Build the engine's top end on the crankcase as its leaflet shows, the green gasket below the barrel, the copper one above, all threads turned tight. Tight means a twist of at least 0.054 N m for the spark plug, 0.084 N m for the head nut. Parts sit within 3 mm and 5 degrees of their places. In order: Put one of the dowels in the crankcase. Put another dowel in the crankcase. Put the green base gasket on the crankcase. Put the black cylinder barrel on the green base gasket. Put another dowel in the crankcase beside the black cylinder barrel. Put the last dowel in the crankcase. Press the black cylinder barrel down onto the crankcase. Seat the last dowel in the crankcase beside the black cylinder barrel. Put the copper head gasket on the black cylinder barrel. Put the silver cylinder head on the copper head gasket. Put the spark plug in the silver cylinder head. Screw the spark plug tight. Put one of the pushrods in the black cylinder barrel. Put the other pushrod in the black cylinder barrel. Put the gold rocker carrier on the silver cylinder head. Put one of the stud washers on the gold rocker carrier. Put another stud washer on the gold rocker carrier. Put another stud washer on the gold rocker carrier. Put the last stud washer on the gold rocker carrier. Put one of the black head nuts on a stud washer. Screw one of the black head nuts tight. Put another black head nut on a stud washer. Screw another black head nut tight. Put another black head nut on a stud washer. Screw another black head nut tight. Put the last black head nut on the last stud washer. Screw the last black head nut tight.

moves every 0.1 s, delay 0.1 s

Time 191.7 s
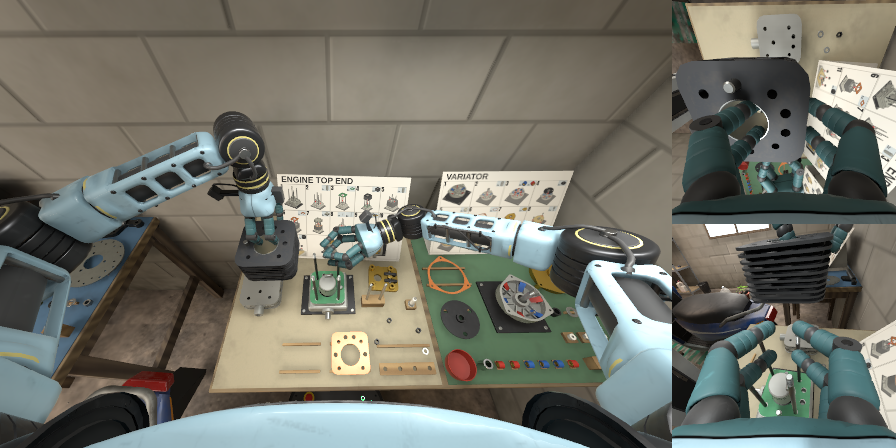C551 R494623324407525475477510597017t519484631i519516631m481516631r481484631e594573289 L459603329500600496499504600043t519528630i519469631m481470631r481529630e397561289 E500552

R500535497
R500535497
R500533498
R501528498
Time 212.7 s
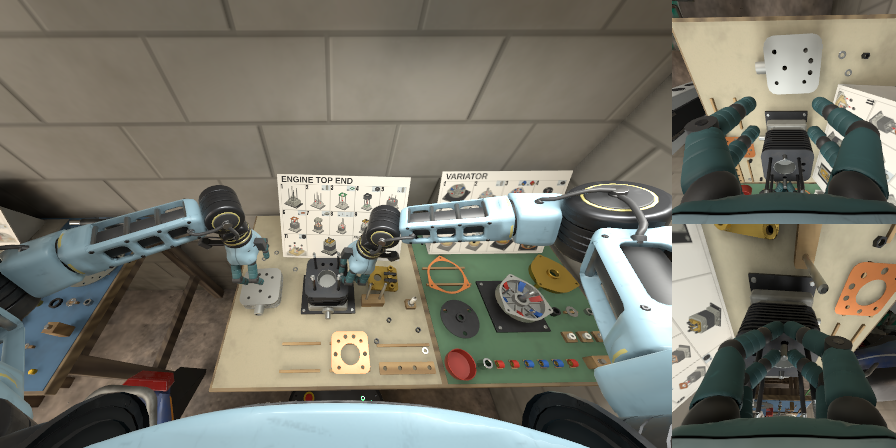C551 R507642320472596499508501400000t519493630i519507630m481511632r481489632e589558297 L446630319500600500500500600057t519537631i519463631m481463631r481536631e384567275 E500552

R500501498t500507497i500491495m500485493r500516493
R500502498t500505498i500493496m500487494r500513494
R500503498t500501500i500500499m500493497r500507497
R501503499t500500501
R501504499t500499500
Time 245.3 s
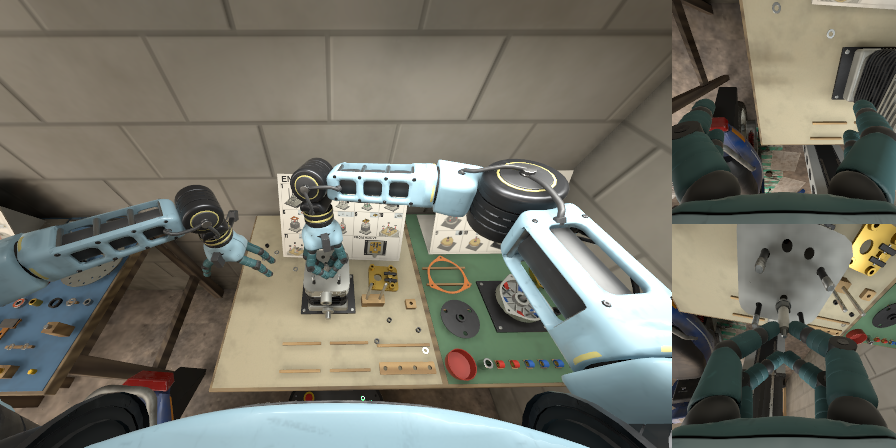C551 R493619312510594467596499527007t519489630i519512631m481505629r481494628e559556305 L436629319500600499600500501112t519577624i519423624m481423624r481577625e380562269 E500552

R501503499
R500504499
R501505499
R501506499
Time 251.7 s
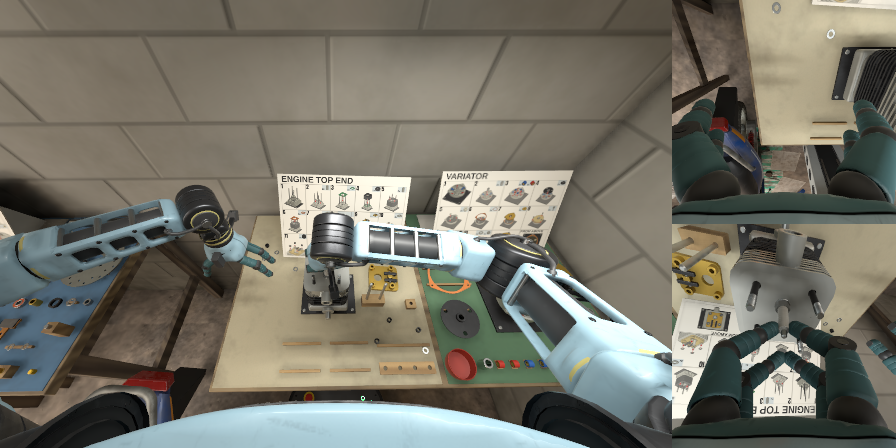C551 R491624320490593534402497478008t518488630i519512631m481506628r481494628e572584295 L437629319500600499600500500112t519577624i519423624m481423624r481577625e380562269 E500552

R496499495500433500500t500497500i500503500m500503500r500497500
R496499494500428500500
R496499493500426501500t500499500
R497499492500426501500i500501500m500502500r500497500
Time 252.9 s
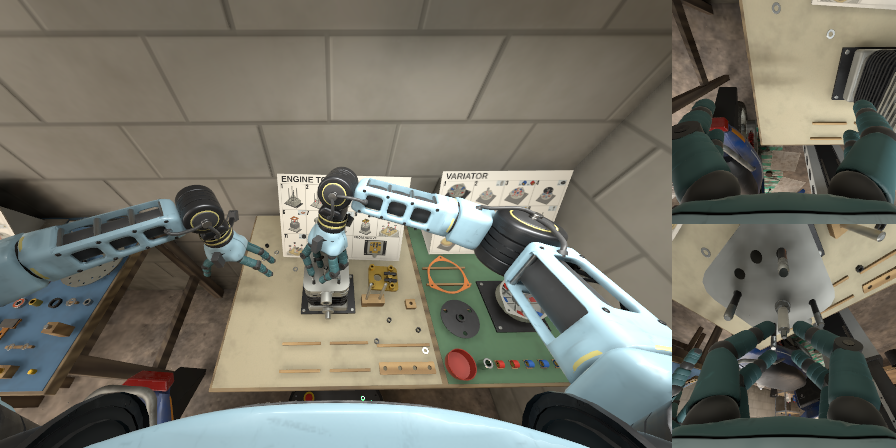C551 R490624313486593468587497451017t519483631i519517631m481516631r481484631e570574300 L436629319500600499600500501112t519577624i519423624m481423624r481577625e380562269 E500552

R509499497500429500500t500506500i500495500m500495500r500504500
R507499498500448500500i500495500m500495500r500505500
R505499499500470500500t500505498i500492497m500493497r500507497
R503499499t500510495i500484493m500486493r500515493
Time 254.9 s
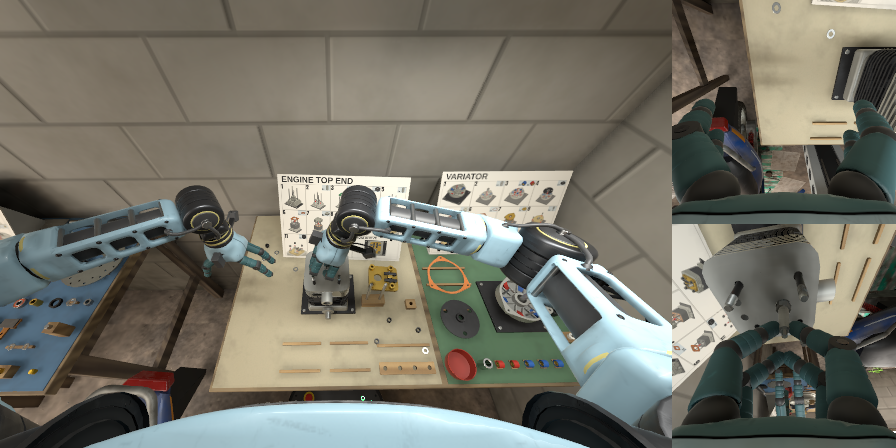C551 R488624317466594505479497402006t519489631i519512631m481505628r481494628e581578295 L436630319500600499600500501112t519577624i519423624m481423624r481577625e380562269 E500552

R506499504500573501500
R507498503501574501500
R507498502501574500500
R505498500501553500500t500508497i500487494m500492496r500508496
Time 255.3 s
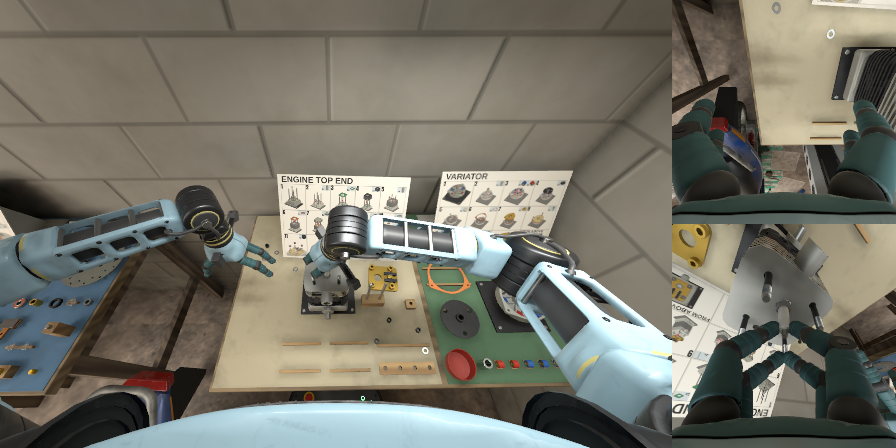C551 R490624320480594529414497450006t519489631i519512631m481505628r481494628e577582294 L436630319500600499600500501112t519577624i519423624m481423624r481577625e380562269 E500552

R501498498501507500500t500501500i500499500m500499500r500501500
R497499497500464500500t500498500i500502500m500502500r500498500
R496499496500436500500t500496500i500504500m500504500r500496500
R496499494500426500500i500504500
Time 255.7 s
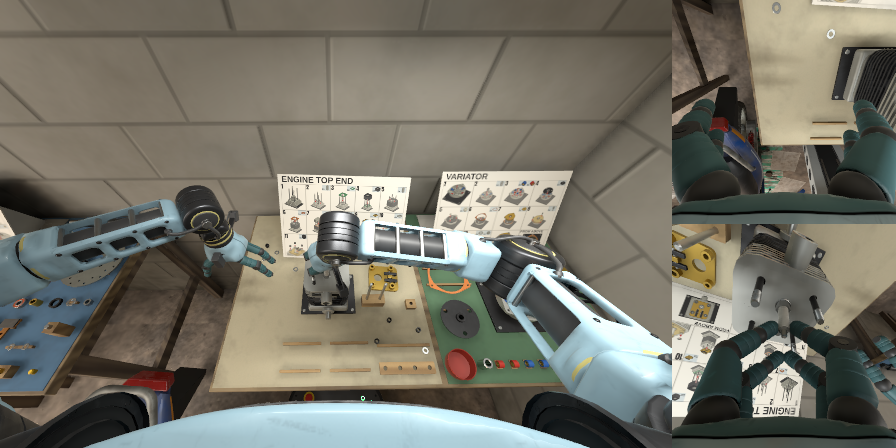C551 R490624320482594530411498455010t519487631i519513631m481507629r481493629e574584294 L436630319500600499600500500112t519577624i519423624m481423624r481577625e380562269 E500552

R496499493500422501500
R497499492500422501500m500504501r500496501
R498499492500421501500t500499500m500505502r500495502
R500498492500421501500t500499500m500506502r500494502
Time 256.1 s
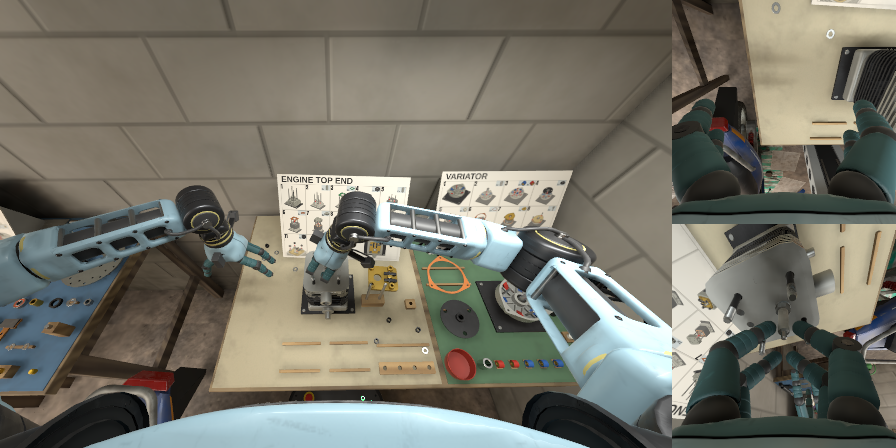C551 R488624317466594506477497403016t519484631i519517631m481511629r481489629e581579295 L436630319500600499600500501112t519577624i519423624m481423624r481577625e380562269 E500552

R501498491499421501500t500499500m500505502
R503498491499422501500r500497501
R505499492499422501500m500502501r500498501
R506499493499421501500
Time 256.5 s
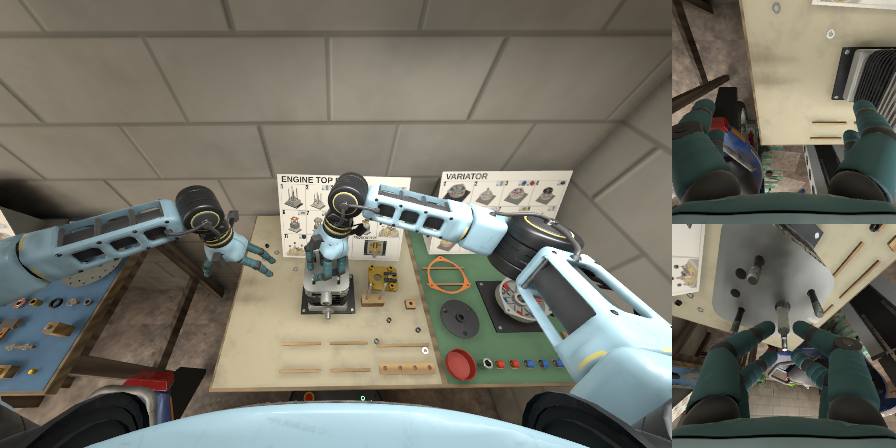C551 R489624314475594476562497421017t519483631i519517631m481516631r481484630e575575298 L436630319500600499600500501112t519577624i519423624m481423624r481577625e380562269 E500552

R507499495500421501500
R508499496500421501500t500505500i500494500m500495500r500504500
R509499498500422500500r500505500
R507499499500444500500t500505500e473481506
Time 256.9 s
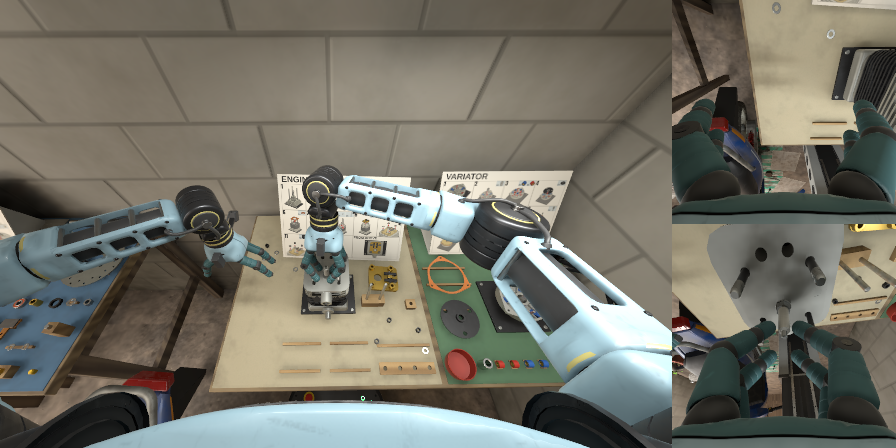C551 R492624312502593464600497499013t519485631i519515631m481515631r481485631e563571302 L436630319500600499600500501112t519577624i519423624m481423624r481577625e380562269 E500552

R502499499500491500500t500504500i500498500m500496500r500505500
R498499499500535500500t500505498i500491496m500493497r500506497
R496499500500564500500t500509495i500482491m500486493r500514493
R495499500500574500500t500513493i500475487m500481490r500519490
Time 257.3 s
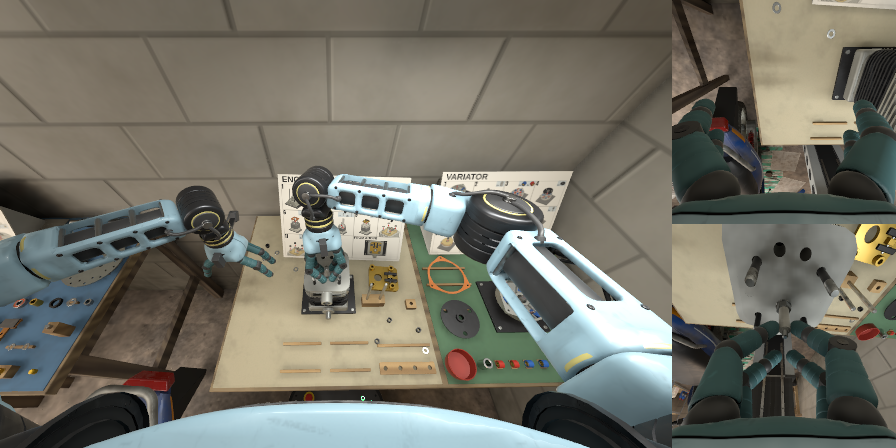C551 R492624312506593465600497508008t519488631i519513632m481509630r481491630e559568303 L437630319500600499600500501112t519577624i519423624m481423624r481577625e380562269 E500552

R494499502500578500500i500477488e539516490
R494499504500579500500t500515493i500478489m500485492
R496498505500579501500
R498498506500579501500
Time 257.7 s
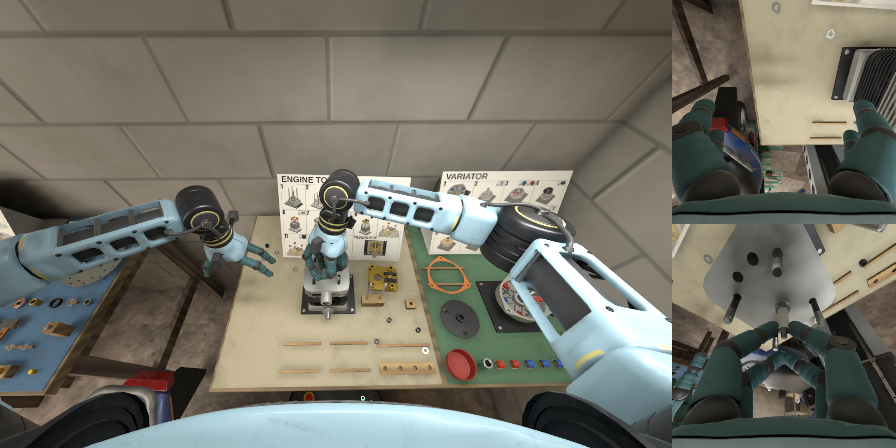C551 R489624313478594474570497428006t519489630i519511631m481505628r481494628e571572300 L436630319500600499600500500112t519577624i519423624m481423624r481577625e380562269 E500552

R499498507500579501500t500514494
R501498507500578501500
R502498507500578502500
R504498506500578502500
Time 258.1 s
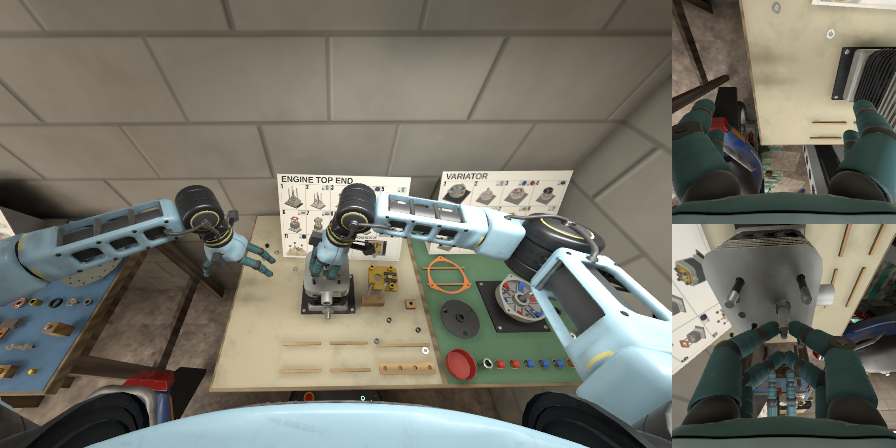C551 R488624317466594502488497401006t519489630i519511631m481505628r481494628e581574297 L436629319500600499600500501112t519577624i519423624m481423624r481577625e380562269 E500552

R505498505500579501500
R506498504500575501500
R506498503501568501500
R506498501501561500500e470521498
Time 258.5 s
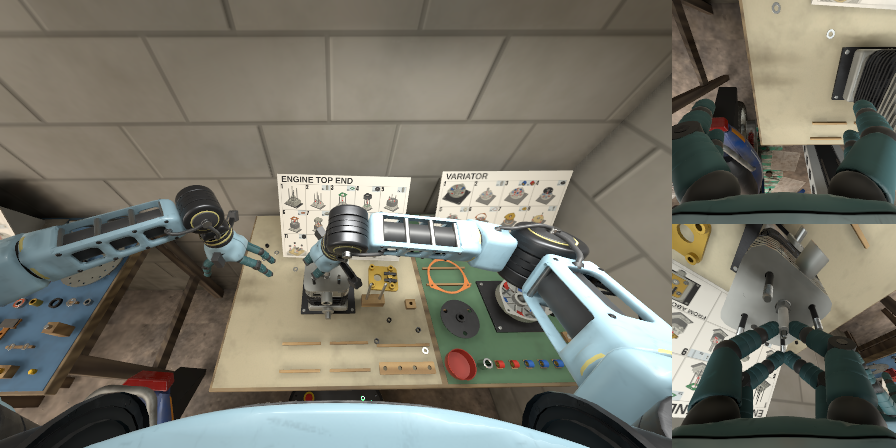C551 R490624319479594528416497446006t519489630i519511631m481505628r481494628e578578296 L436629319500600499600500501112t519577624i519423624m481423624r481577625e380562269 E500552

R504498500501536500500t500507497i500488495m500492496r500507496e478526492
R500498498500495500500t500501500i500501500m500499500r500500501e498516491
R497499497500459500500t500498500i500502500m500502500r500498500
R496499496500437500500t500496500i500504500m500504500r500496500
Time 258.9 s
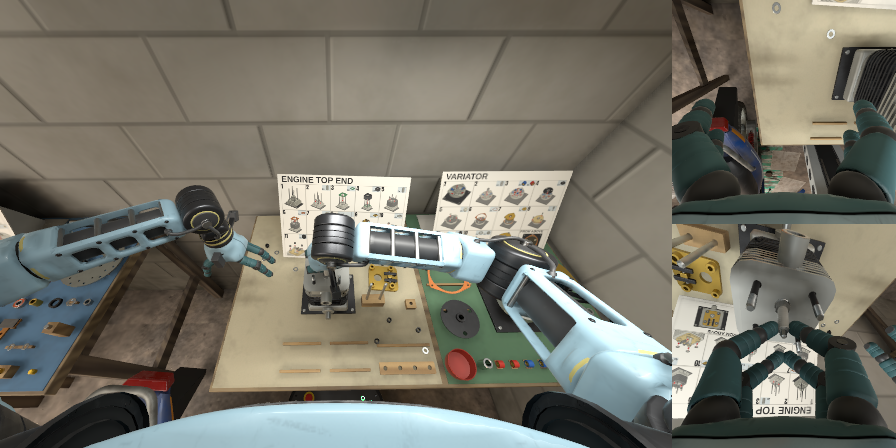C551 R491624320487594533404497472009t519487631i519512631m481506629r481493629e572585294 L436630319500600499600500501112t519577624i519423624m481423624r481577625e380562269 E500552

R496499494500429500500
R496499494500427501500t500498500
R497499493500427501500i500502500m500504501r500497501
R498499492500427501500t500499500m500506502r500495502
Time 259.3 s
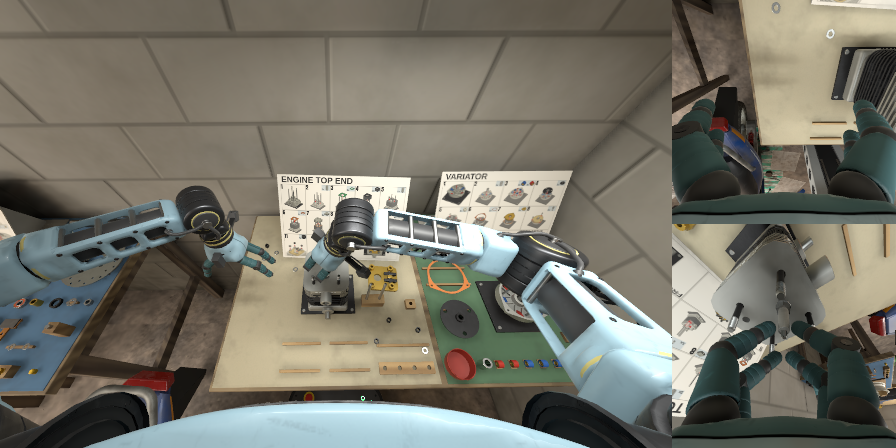C551 R488624318468594514452497412015t519484631i519515631m481509628r481490629e579581294 L436630319500600499600500501112t519577624i519423624m481423624r481577625e380562269 E500552

R500499491500426501500m500506502r500495502
R501499491500426501500m500505502r500495502
R502499492499426501500
R504498493499426501500m500502501
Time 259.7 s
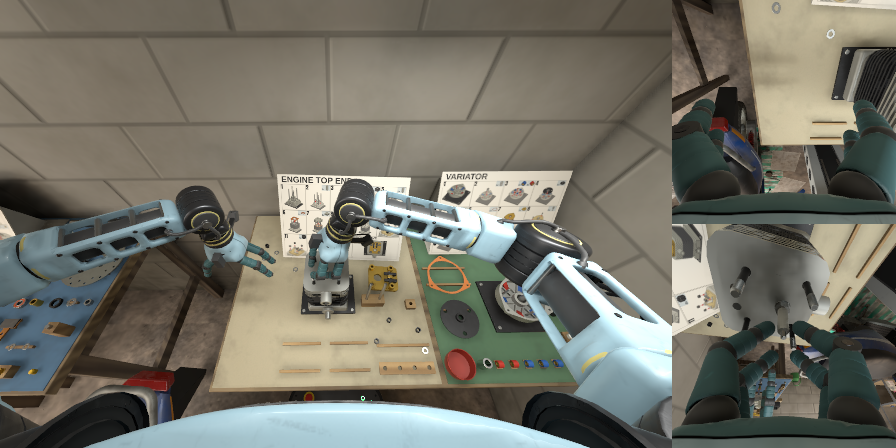C551 R488624315468594486534497406017t519483631i519517631m481515630r481485631e579577296 L436630319500600499600500501112t519577624i519423624m481423624r481577625e380562269 E500552

R505498493500426501500
R507499494500426501500m500501500r500499500
R508499495500426500500t500504500i500495500m500495500r500505500
R508499497500426500500
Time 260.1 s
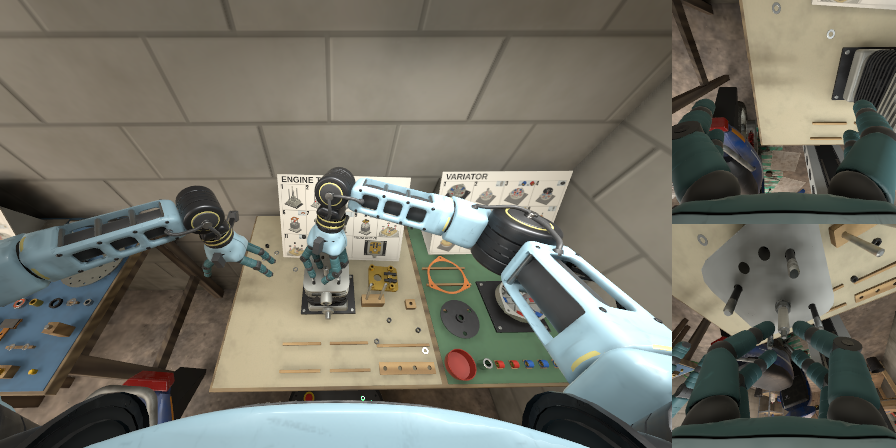C551 R490624313489593466593497462017t519483631i519517631m481517631r481484631e568574300 L436630319500600499600500501112t519577624i519423624m481423624r481577625e380562269 E500552

R507499498500439500500t500504500i500495500
R505499499500462500500t500504500i500496500m500496500r500504500
R503499499500482500500t500503499i500494498m500495498r500505498
Rt500508496i500486493m500488494r500512494
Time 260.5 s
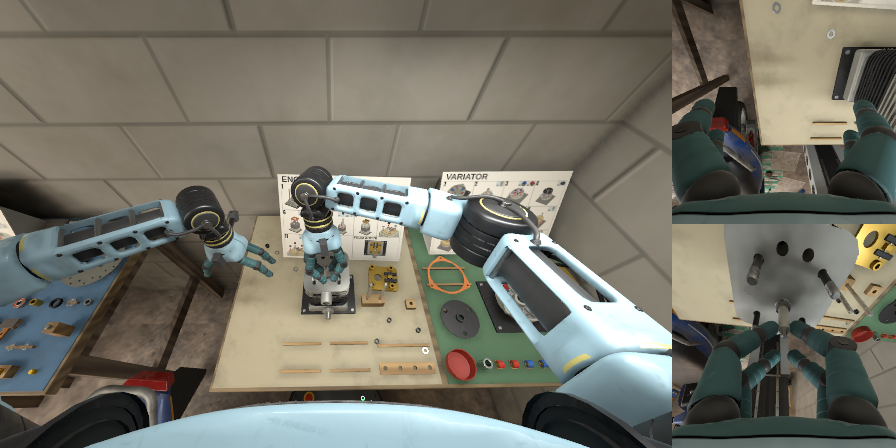C551 R493624312511593466597497524010t519487631i519513632m481511631r481489631e558570303 L437630319500600499600500501112t519577624i519423624m481423624r481577625e380562269 E500552

R502499499t500512494i500478489m500481490r500519490
Rt500513494i500478489m500483491r500517491
R501499499501504500500t500513494i500478489m500484492r500516492
R498499499501524500500
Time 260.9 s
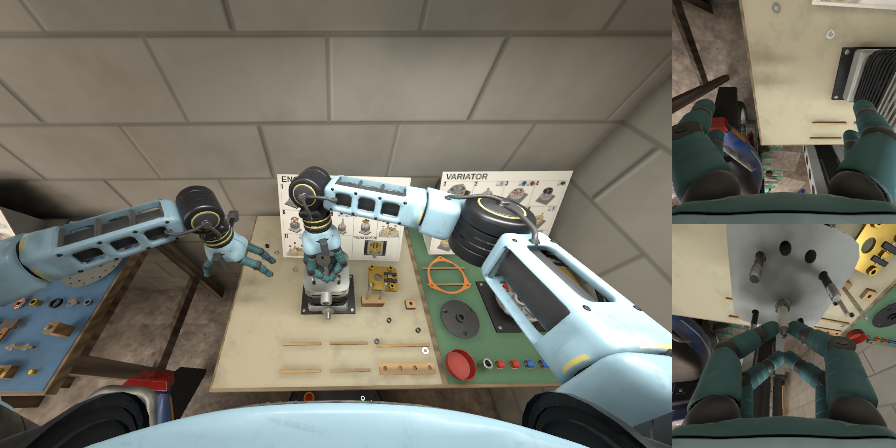C551 R493624312512593466596497527007t519488630i519511631m481505628r481495628e557569303 L436630319500600499600500501112t519577624i519423624m481423624r481577625e380562269 E500552

R496499499501546500500
R495499500500563500500
R495499501500570501500
R495499503500573501500
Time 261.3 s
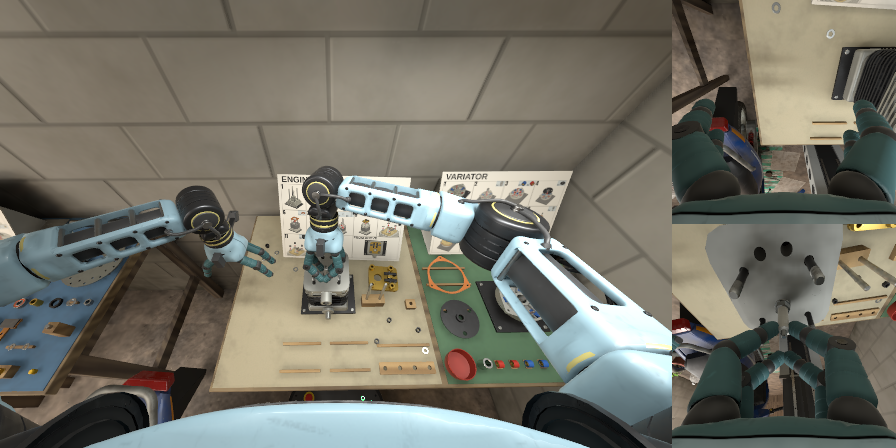C551 R491624312495594465597497477006t519489630i519511631m481505629r481495629e563571302 L436630319500600499600500501112t519577624i519423624m481423624r481577625e380562269 E500552

R495499504500574501500
R497498505499574501500e533513487
R498499506499574501500
R500499507499573501500
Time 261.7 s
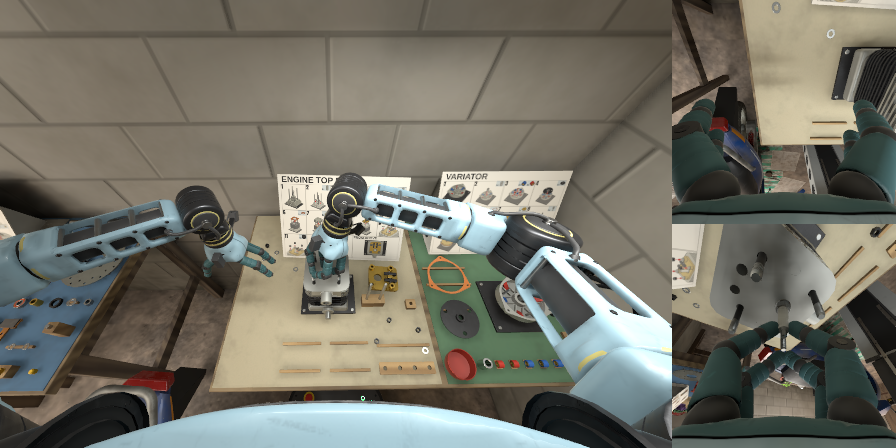C551 R488624314471594481548497412007t519489630i519511631m481505629r481495629e575575298 L436630319500600499600500501112t519577624i519423624m481423624r481577625e380562269 E500552

R501498506500573501500
R502499506500573501500
R504499506500574501500
R505499505500574501500
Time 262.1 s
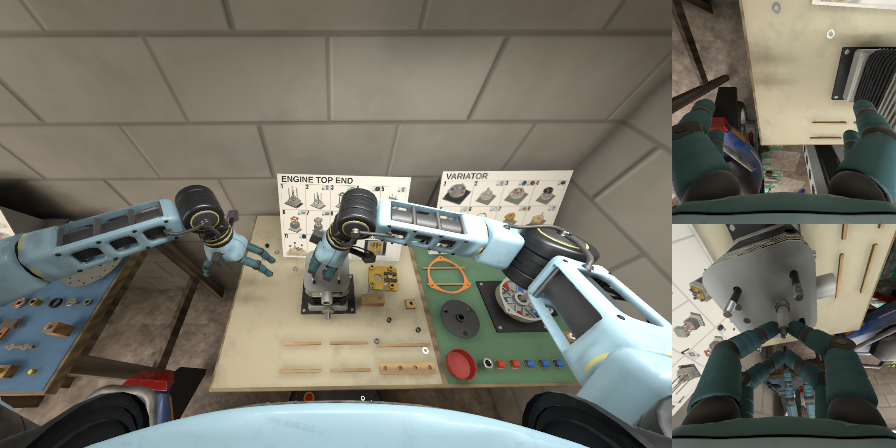C551 R488624318466594509467497406006t519489630i519511631m481505629r481495629e581578295 L436629319500600499600500501112t519577624i519423624m481423624r481577625e380562269 E500552

R506499504500574501500
R507499503500574501500
R507498501501566500500t500510496i500483492m500488494r500512494
R503498499501526500500t500503499i500494498m500496498r500504498
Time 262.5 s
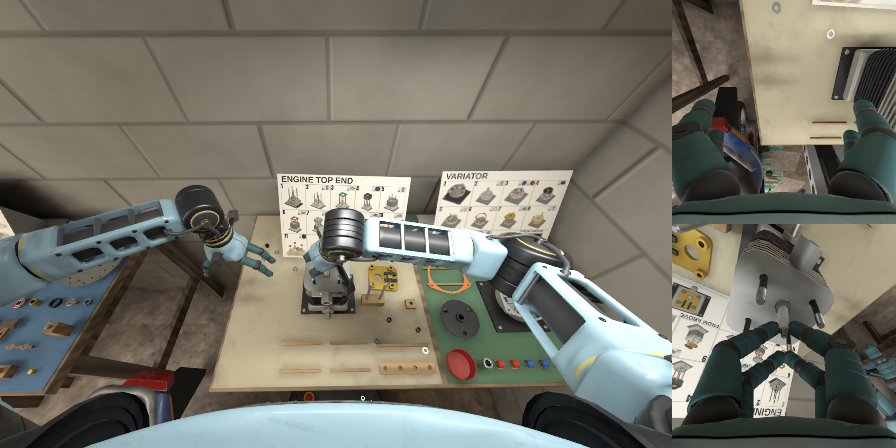C551 R490624320483594531408497461006t519489630i519511631m481505629r481495629e576583294 L436629319500600499600500501112t519577624i519423624m481423624r481577625e380562269 E500552

R499498498501480500500t500499500i500501500m500501500r500499500
R496499496500445500500t500497500i500503500m500503500r500497500
R496499495500429500500t500497500i500504500m500503500r500497500
R496499493500423500500
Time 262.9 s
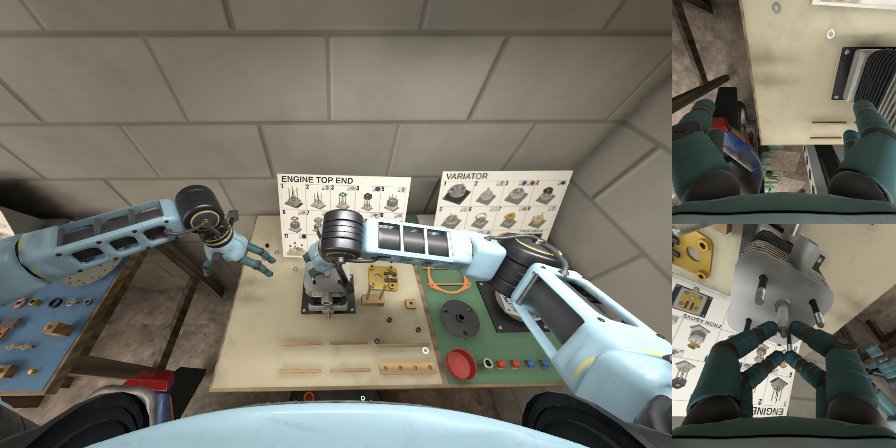C551 R490624319479594528417498445011t519486630i519513631m481508629r481492629e576583294 L436629319500600499600500501112t519577624i519423624m481423624r481577625e380562269 E500552

R496499492500421501500t500500499m500502500r500498500
R497499492499421501500t499500500i500502500m500505501r500495501
R499499492499421501500t500499500m500506501r500494501
R501499491499422501500m500506502r500494502
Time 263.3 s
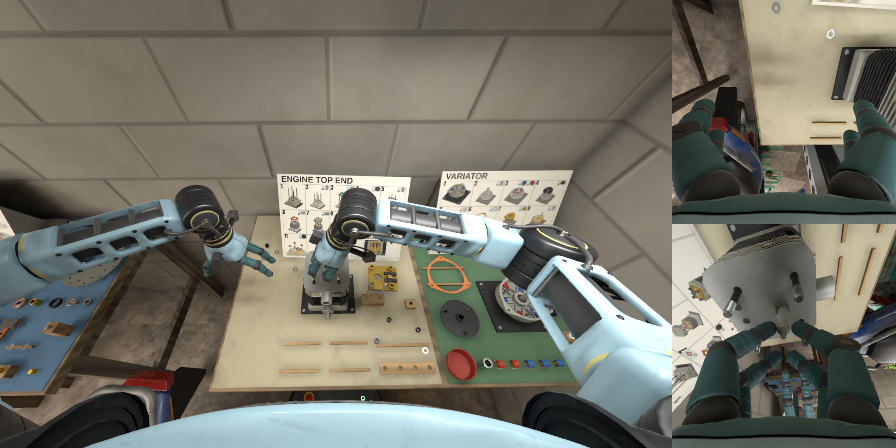C551 R488624317466594501491497400015t518485630i519516631m481511629r481489629e581578295 L436629319500600499600500501112t519577624i519423624m481423624r481577625e380562269 E500552

R502498491499422501500t500499501r500495501
R504498492499421501500t500499501m500503501r500497501
R506498493500421501500
R507498494500421501500
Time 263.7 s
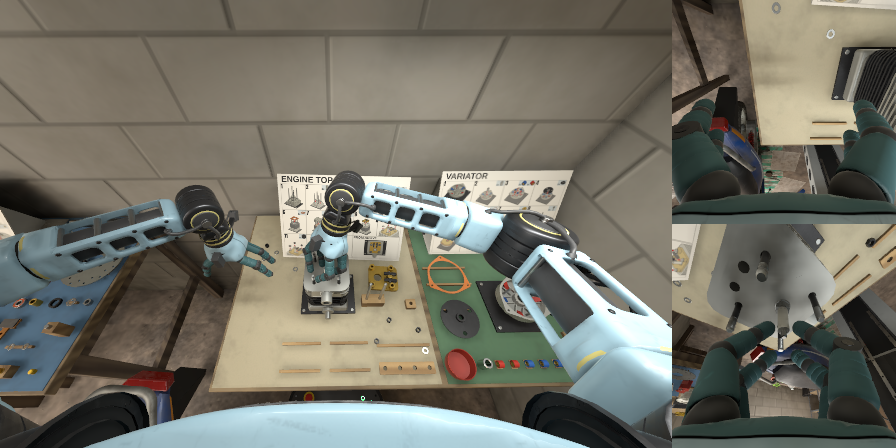C551 R489624314478594473572496430017t518483631i519517631m481516631r481484631e573575299 L436629319500600499600500501112t519577624i519423624m481423624r481577625e380562269 E500552

R508499495500422501500t500505500i500495500m500495500r500504500
R509499497500422500500m500495500
R508499499500430500500t500505500i500495500r500504500e465481507
R504499499500471500500t500504500i500499500m500496500r500504500e485486504
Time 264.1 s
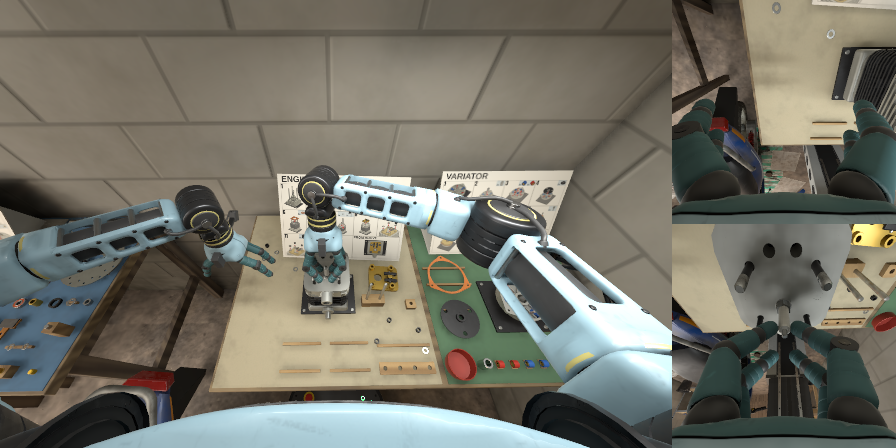C551 R492624312507594465599497512011t518487631i519514631m481513631r481486631e561570302 L436629319500600499600500501112t519577624i519423624m481423624r481577625e380562269 E500552

R499499499500519500500t500504498i500494497m500495498r500504498e507495501
R496499499500555500500t500508496i500485493m500488494r500512495
R495500500500571500500t500512493i500476488m500481490r500518490
R494499502500577501500t500513494m500483491r500517491e539516491
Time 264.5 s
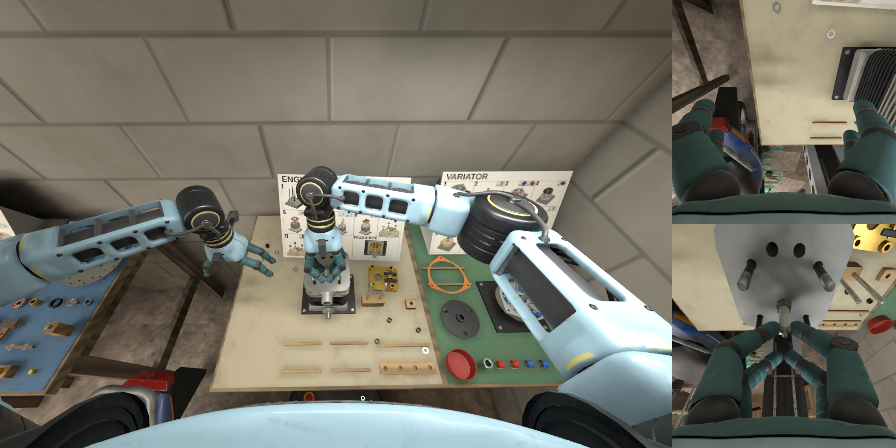C551 R492624312501594465600497495008t518489630i519513631m481506629r481493629e561568303 L437630319500600499600500501112t519577624i519423624m481423624r481577625e380562269 E500552

R494499503500578501500t500514494e540516488
R495498505500579501500e539513487
R497498506499579501500e535510487
R499499507499579501500
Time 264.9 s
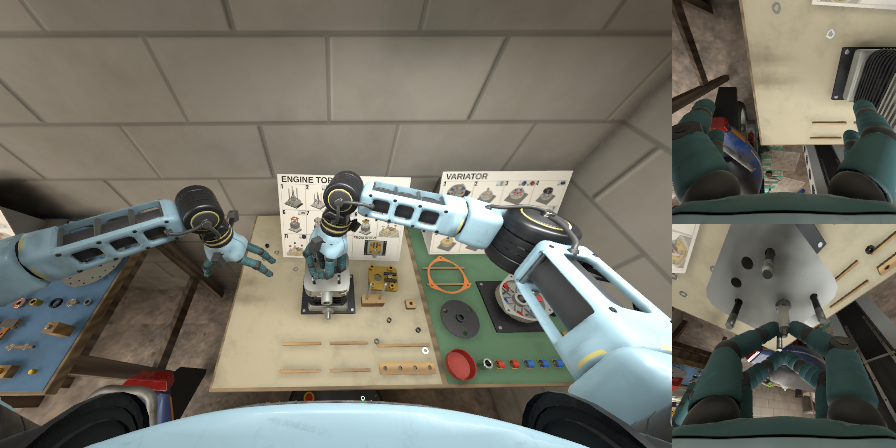C551 R489624314474594478559497420006t518489630i519512630m481505628r481494628e573572300 L436630319500600499600500501112t519577624i519423624m481423624r481577625e380562269 E500552

R500498507500578501500
R502499506500578501500
R503499506500578501500
R505499505500579501500
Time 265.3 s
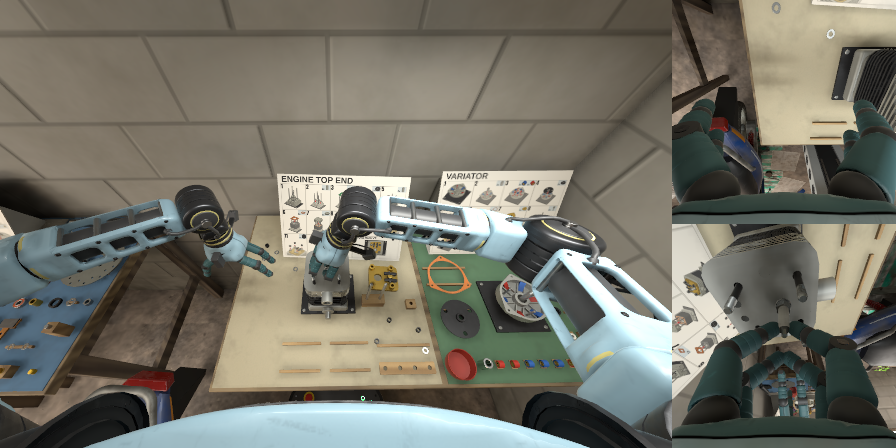C551 R488624317466594506475497403006t518489630i519512630m481505628r481494628e581574296 L436629319500600499600500501112t519577624i519423624m481423624r481577625e380562269 E500552

R506498504501578501500
R507498503501571501500
R506498501501564501500
R505498500501549500500t500510496i500484493m500490495r500510495e472526493
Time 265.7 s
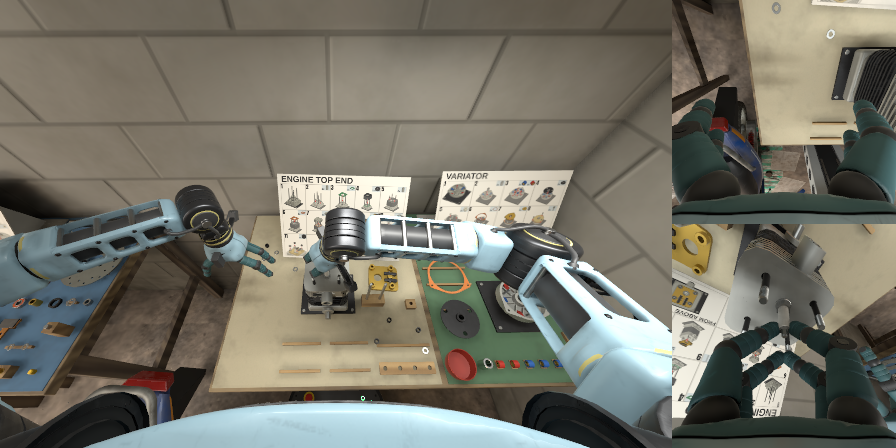C551 R490624320482594530411497455006t518489630i519512630m481505628r481494628e577579296 L436629319500600499600500501112t519577624i519423624m481423624r481577625e380562269 E500552

R501498498501511500500t500503499i500495499m500497499r500503499e490521491
R498499497500472500500t500499500i500501500m500501500r500499500
R496499496500444500500t500497500i500503500m500503500r500497500
R496499495500432500500t500497500i500504500m500504500r500497500
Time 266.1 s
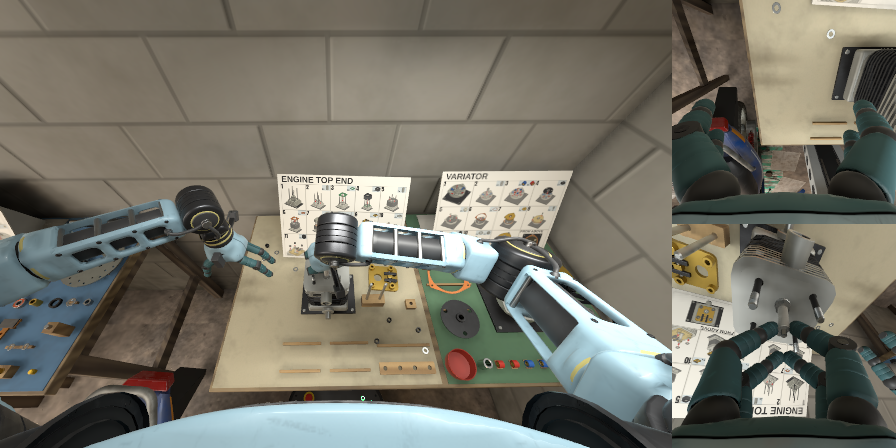C551 R490624320484594532407497462010t518487631i519513631m481506629r481493629e573585294 L436630319500600499600500501112t519577624i519423624m481423624r481577625e380562269 E500552

R496499494500428500500
R496499494500426500500i500501500m500502500r500498500
R497499493500426501500t500499500i500501500m500505501r500496501
R499499492500426501500t500499500m500506502r500495502
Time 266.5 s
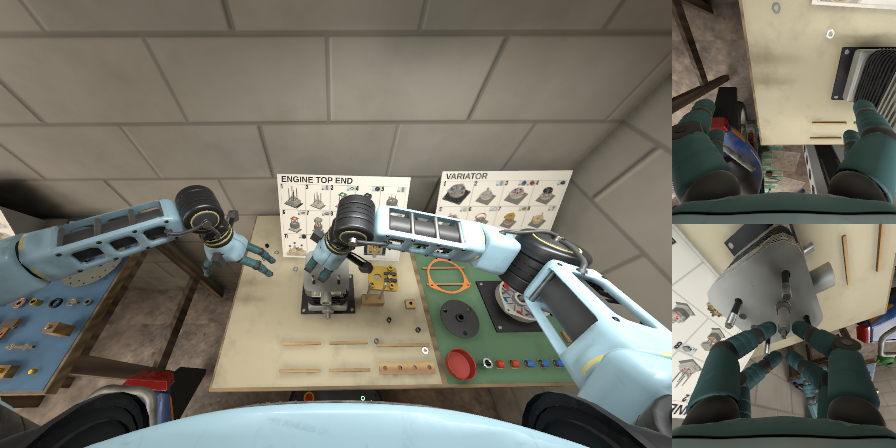C551 R488624318467594510464497407015t518485631i519516631m481510628r481490629e580580294 L436629319500600499600500501112t519577624i519423624m481423624r481577625e380562269 E500552

R501499492500427501500t500499500i500501500m500506502r500495502
R502499491500426501500t500499500r500496502
R503498492499426501500m500503501r500497501
R505498492499426501500
